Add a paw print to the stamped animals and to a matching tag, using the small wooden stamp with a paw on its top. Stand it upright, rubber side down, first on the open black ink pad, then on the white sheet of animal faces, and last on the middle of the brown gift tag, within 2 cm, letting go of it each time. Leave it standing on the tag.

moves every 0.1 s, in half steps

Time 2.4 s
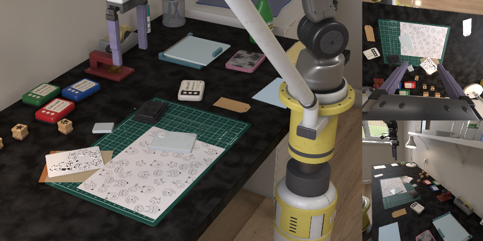C531 R469632539500600500447500415080e537550556

R500500500500500500476
R492506506
R480516517500502500500
R462530530500504500500
R443544544500504500500
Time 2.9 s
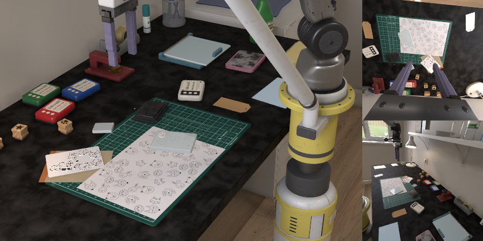C531 R463636544500600500446500416056e533552557

R435554552500504500500
R432558555500504500500
R432560555499504502500
R432562553501504502500
R434564554502504501500
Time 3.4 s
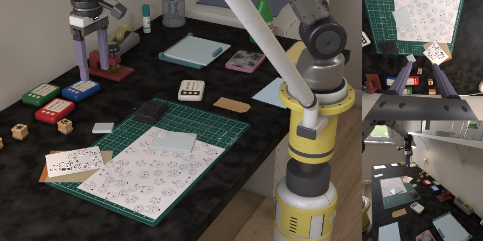C531 R446651557500600500443500418056e515564562

R435566552500504500500
R437568550499504502500
R440572549501504502500
R443574546502504501500
R446578542500504500500
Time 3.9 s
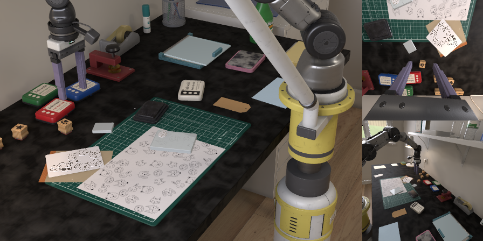C531 R428672572501600500439501420056e498583568

R454574535499504502500
R467568528499504502500
R476552518501504502500
R486538511502504501500
R493520504500504500500
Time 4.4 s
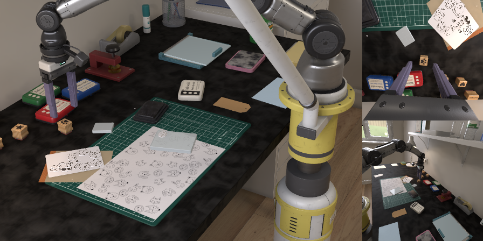C531 R421687578501600500436501423056e489598572

R498508501
hold
R500500500
hold
R499508498
R497520497
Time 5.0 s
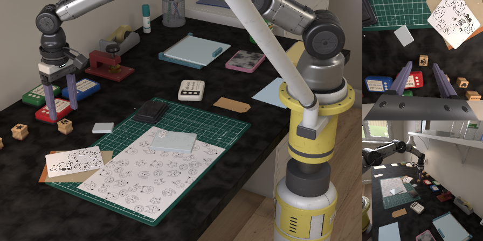C531 R421689578500600500436500423056e489600572

R497534495
R497542497
R499540498
R500530500
R500516500
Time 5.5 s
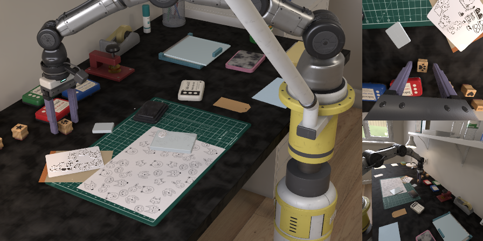C531 R420697577501600500436500423056e487606572

hold
hold
R500500500500500500460
R500500500500500500460
R500500500500500500460
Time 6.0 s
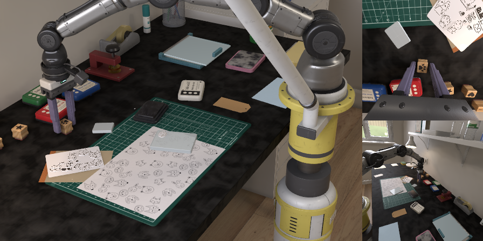C531 R420698577500600500436500423031e487606572

R500500500500500500462
hold
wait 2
R500490500
R502472501
R515450506
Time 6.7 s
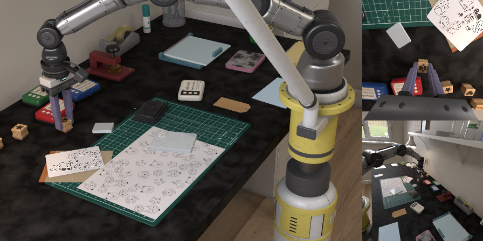C531 R421695577500600500436500423025e487604572

R535436515
R560446522
R583470529
R594490534
R596496536
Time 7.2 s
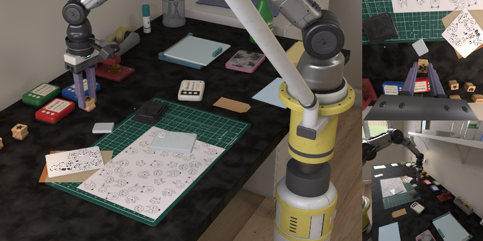C531 R438685583500600500436500423025e500583575

R596500535
R596500535
R596502535
R594502534
R581510530
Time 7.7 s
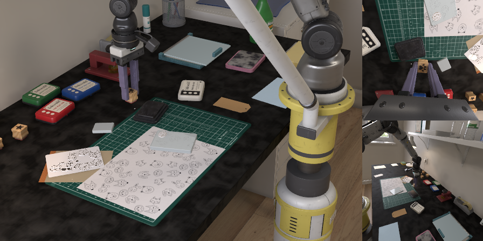C531 R464685593500600500436500423025e514570580

R565520526
R545526517
R523526507
R508518502
R502508501
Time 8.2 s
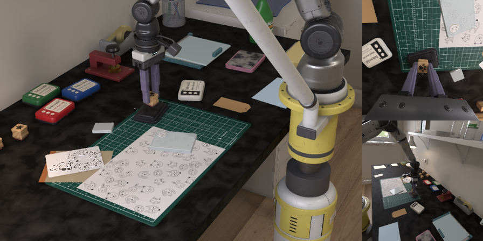C531 R475691596500600500436500423025e517570583

hold
hold
R500508500
R500516500
R500516500
R498512499
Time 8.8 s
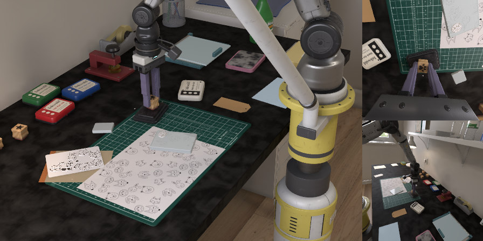C531 R475693597500600500436500423025e516572584

R498504499
R500500500500500500540
R500498500500500500540
R500498500500500500540
R500500500499500502528
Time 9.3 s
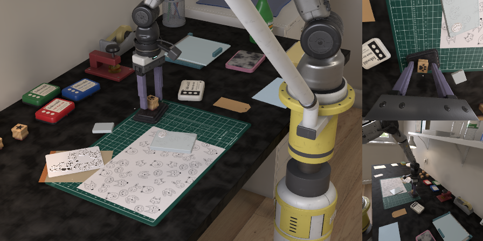C531 R475693597500600500436500423055e516572584

R500500500
R500500500500500500500
hold
hold
R500500500500500500460
R500500500500500500460
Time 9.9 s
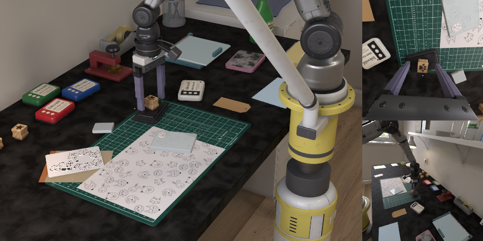C531 R475693597500600500436500423068e516572584

R500500500500500500460
R500500500500500500460
R500500500500500500467
hold
R501496498
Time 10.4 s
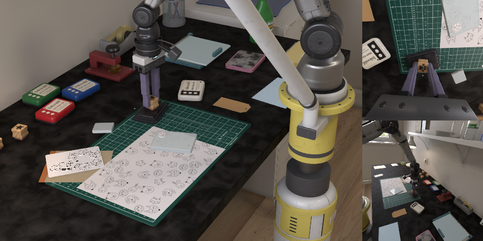C531 R475693597500600500436500423025e516572584

R500482494
R498466485
R493460458
R490464428
R486478406
